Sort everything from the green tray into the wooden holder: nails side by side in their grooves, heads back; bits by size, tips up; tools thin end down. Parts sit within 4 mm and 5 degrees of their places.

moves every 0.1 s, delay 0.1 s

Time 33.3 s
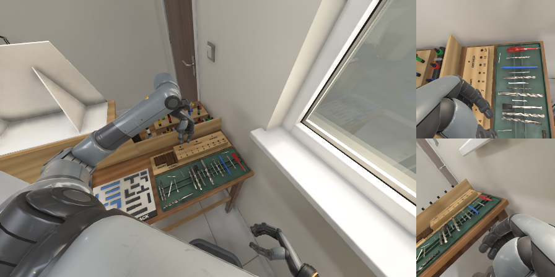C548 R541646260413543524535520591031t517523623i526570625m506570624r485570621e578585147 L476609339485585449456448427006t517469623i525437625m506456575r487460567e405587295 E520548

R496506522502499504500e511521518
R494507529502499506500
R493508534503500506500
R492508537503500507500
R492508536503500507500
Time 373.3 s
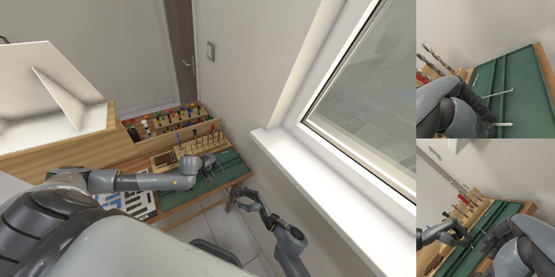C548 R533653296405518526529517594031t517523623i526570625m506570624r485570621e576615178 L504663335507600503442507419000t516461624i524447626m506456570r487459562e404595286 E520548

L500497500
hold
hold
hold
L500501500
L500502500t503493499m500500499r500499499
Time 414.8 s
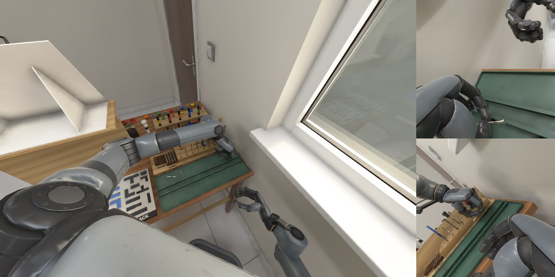C548 R533653296405517526529517594031t517523623i526570625m506570624r485570621e576615178 L521656350491600502406491532000t517461607i524449609m506455565r487458557e433591310 E520548

L467490483499530506500e489484505
L466492483498530505500
L464494484498530505500
L463495486497529505500
L462496487496529504500
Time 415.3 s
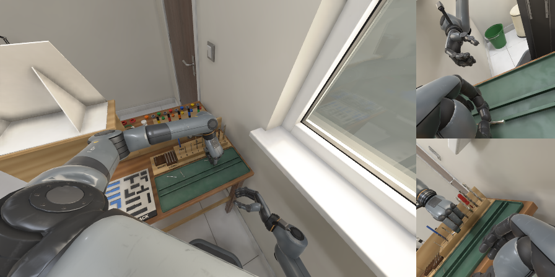C548 R533653296405518526529517594031t517523623i526570625m506570624r485570621e576615178 L502652341485599508439485577000t517461607i524449609m506455565r487458557e426584311 E520548

L460497487495529503500
L459498488495529502500
L458499490495529501500
L458501491494528500500
L458502492494528500500
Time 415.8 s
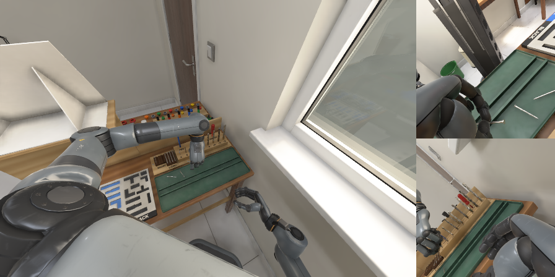C548 R533653296405517526529517594031t517523623i526570625m506570624r485570621e576615178 L480650335487599508488491599000t517461607i524449609m506455565r487458557e418579310 E520548

L458502494495527499500
L457503496495526498500
L457504499495525497500
L457505502495525497500e483486492
L456508506496524497500e484485492
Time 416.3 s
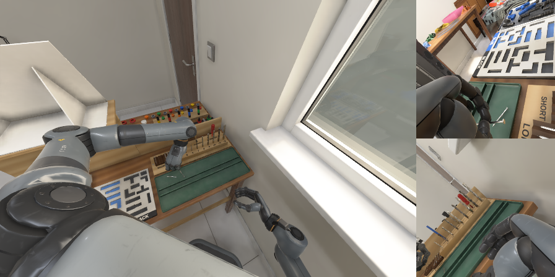C548 R533653296405517526529517594031t517523623i526570625m506570624r485570621e576615178 L457652333495600503537499593000t517461607i524449609m506455565r487458557e408574305 E520548

L458509512497521496500
L460512519498515497500
L464514525499508499500
L473514526500504500500
L484511525
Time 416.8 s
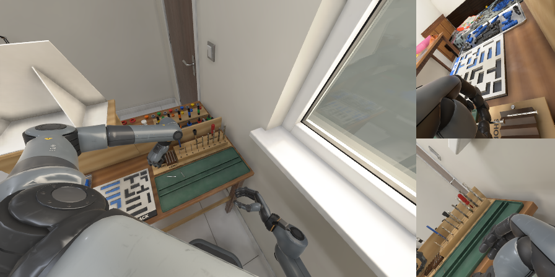C548 R533653296405518526529517594031t517523623i526570625m506570624r485570621e577615178 L435658342500600499562501579000t517461607i524449609m506455565r487458557e403570302 E520548

L492507518
L497504511
L499502505
hold
hold
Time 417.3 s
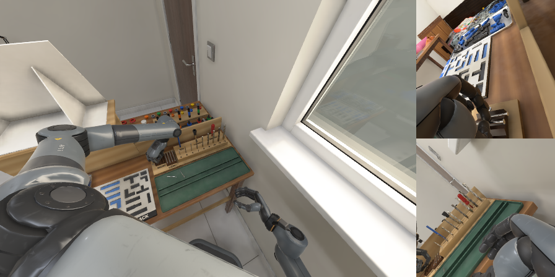C548 R533653296405518526529517594031t517523623i526570625m506570624r485570621e576615177 L432661349500600500562500578000t517461607i524449609m506455565r487458557e406572304 E520548

hold
L500502500500499500500
L500503500
L500503500
L500503500
hold
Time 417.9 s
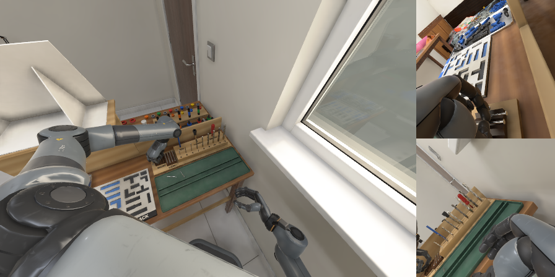C548 R533653296405518526529517594031t517523623i526570625m506570624r485570621e576615177 L432662349500600500562500579000t517461607i524449609m506455565r487458557e406573304 E520548

L500500500t500498500
L500499500500505500500t500499500i500501499
L499499500500510500500t500501500i500499500
L500500500500510500500t500502500i500498500
L500500500500508500500t500503500i500498500
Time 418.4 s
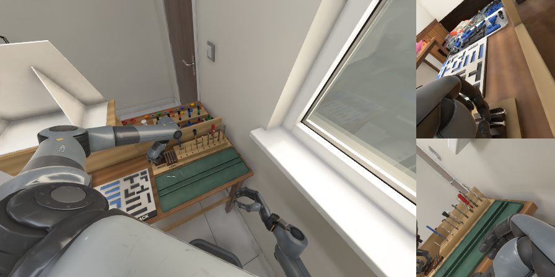C548 R533653296405518526529517594031t517523623i526570625m506570624r485570621e576615177 L432662349500600500567500574000t517461607i524449609m506455565r487458557e406573304 E520548

L505501500500507500500t500504500i500495500m500500501r500500501e505484510
L505501500500507500500t501505500i501493500m500501505r500501505e512464521
L497499500i501493500m500500506r500502506e512461519
L493498500t500502500i500494500m500500506r500502506e506477509
L496499499i500498500m500500505r500501504
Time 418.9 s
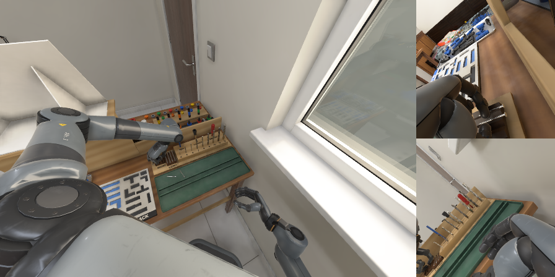C548 R533653296405518526529517594031t517523623i526570625m506570624r485570621e577615177 L433663349500600500576500565000t517466607i525443608m506456568r487459560e409561310 E520548

Lr500500503
Lm500500503
L501498500t500501500i500499500
L502492499m500500501r500500501
L505485495500498500500
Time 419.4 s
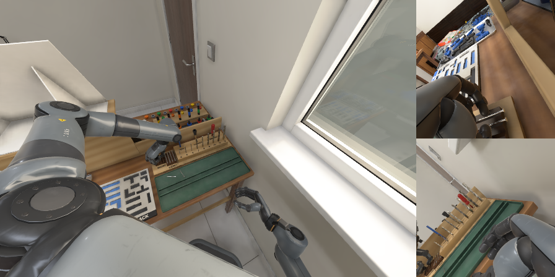C548 R533653296405518526529517594031t517523623i526570625m506570624r485570621e577615177 L432662349500600499576500565003t517467607i525440609m506456575r487460566e410559310 E520548

L512479486500493501500
L521479476500487501500
L530485468500482501500
L535494463500479501500
L535502463500478501500
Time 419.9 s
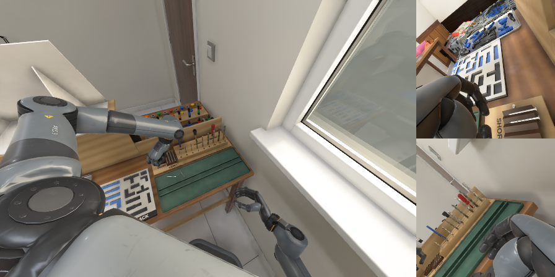C548 R533653296405518526529517594031t517523623i526570625m506570624r485570621e577615178 L441653340499600500563501578004t517468607i525439609m506456575r487460567e407555309 E520548

L532508467500479501500
L525514473499482500500e506507504
L517516481499487500500
L509513491500492500500
L504510495500496500500
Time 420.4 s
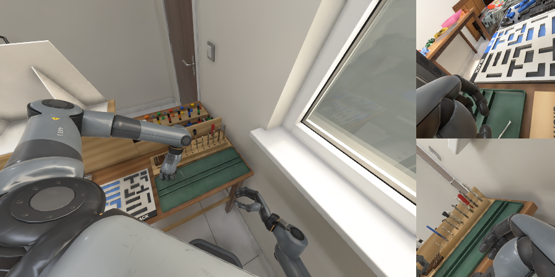C548 R533653296405518526529517594031t517523623i526570625m506570624r485570621e576615178 L455657324497600500535501594004t517468607i525439609m506456575r487460567e409558310 E520548

hold
hold
hold
L500504502
L501508505499500499500
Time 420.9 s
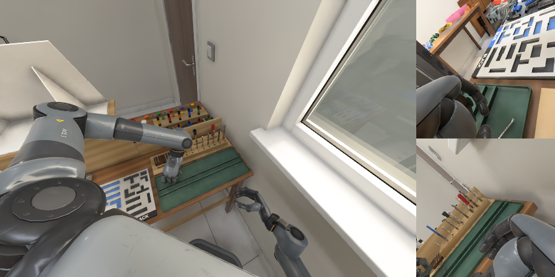C548 R533653296405518526529517594031t517523623i526570625m506570624r485570621e576615177 L456660323497600500530501595004t517468607i525439609m506456575r487460567e409559310 E520548

L501510507
L501511508
L501511506
L501509502
L500506500
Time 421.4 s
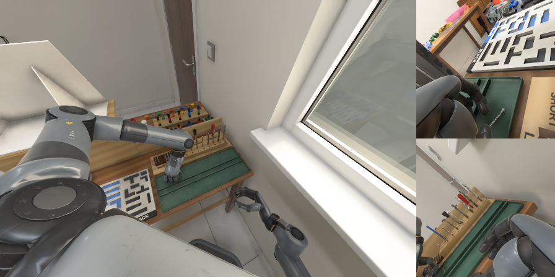C548 R533653296405518526529517594031t517523623i526570625m506570624r485570621e576615177 L457665326498600499530502595004t517468607i525439609m506456575r487460567e412563311 E520548

L500504500
L500502500
hold
Lt500497500i500502500
Lt500495500i500505500
hold
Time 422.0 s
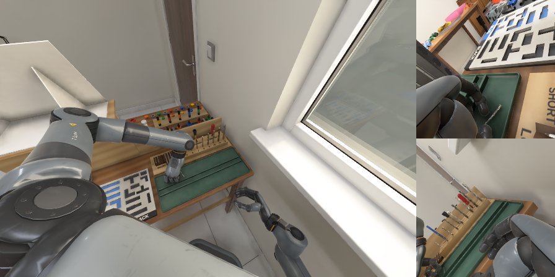C548 R533653296405518526529517594031t517523623i526570625m506570624r485570621e576615177 L457667326498600499530502595004t517468607i525439609m506456575r487460567e413565312 E520548

Li500505500
Lt500498500i500505500
Lt500498500i500505500
Lt500497500i500505500
Lt500497500
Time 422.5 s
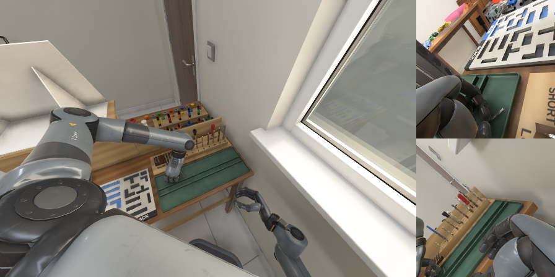C548 R533653296405518526529517594031t517523623i526570625m506570624r485570621e576615177 L457667326498600499530502595000t517463607i524447609m506456575r487460567e413565312 E520548

Lt500496500
Lt501498499i500502498m500500499r500500499
Lt501497498i500504497m500500497r500500497
Lt501498498
Lt501497499i500505498m500500497r500500497
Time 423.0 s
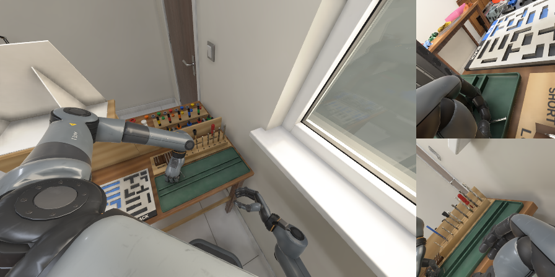C548 R533653296405518526529517594031t517523623i526570625m506570624r485570621e576615177 L457667326498600499530502595000t517461607i524449609m506456574r487460566e413565312 E520548

Lm500500497r500500497
hold
Li500504497m500500497r500500497
hold
Lm500500497r500499498
hold
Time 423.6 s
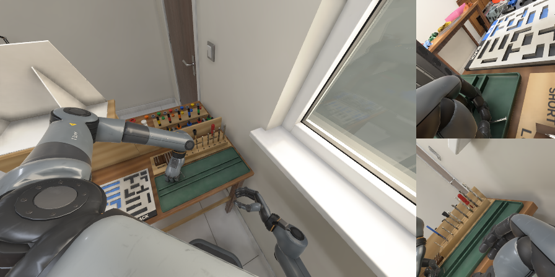C548 R533653296405518526529517594031t517523623i526570625m506570624r485570621e576615178 L457667326498600499530502595000t517461608i524449610m506456569r487460561e413565312 E520548

Lm500500497r500499498
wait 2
L498495501
L496489502
L491484510501503499500
L485481518502508498500
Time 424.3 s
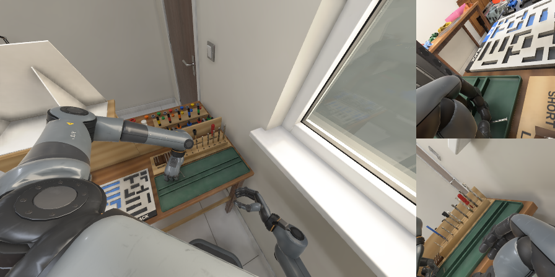C548 R533653296405517526529517594031t517523623i526570625m506570624r485570621e576615177 L456665326498600499530502595000t517461607i524449609m506456565r487459558e412563311 E520548

L479482527502513498500
L475486532501516499500
L474493533499517500500
L474499532498516500500
L477504526498511500500e507502505
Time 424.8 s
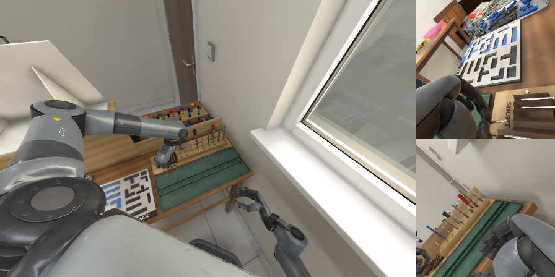C548 R533653296405518526529517594031t517523623i526570625m506570624r485570621e576615178 L445657341501600501552499586000t517461607i524449609m506456565r487459558e410558310 E520548

L482508518499507501500
L488509510
L492507504
hold
L499501500
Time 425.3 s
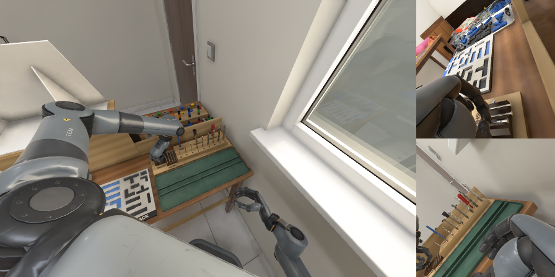C548 R533653296405518526529517594031t517523623i526570625m506570624r485570621e576615177 L436661350500600498562501579000t517461607i524449609m506456565r487459558e412560312 E520548

hold
hold
L501502500
L501503500
L500503500
L500502500
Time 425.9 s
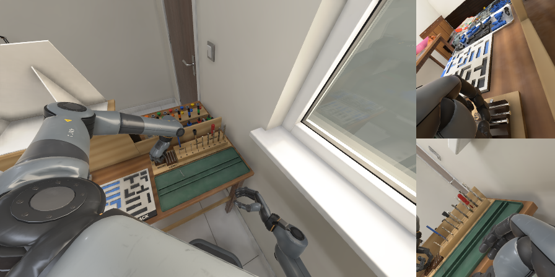C548 R533653296405518526529517594031t517523623i526570625m506570624r485570621e577615177 L436662350500600498562501579000t517461607i524449609m506456565r487459558e412561312 E520548

hold
L500500500500501500500t501498499i500503498r500499500
L500500500500506500500t500499499i500501499r500499500
L500500500500511500500t500501500i500499500r500501500
L499500500500513500500t500502500i500498500r500501500
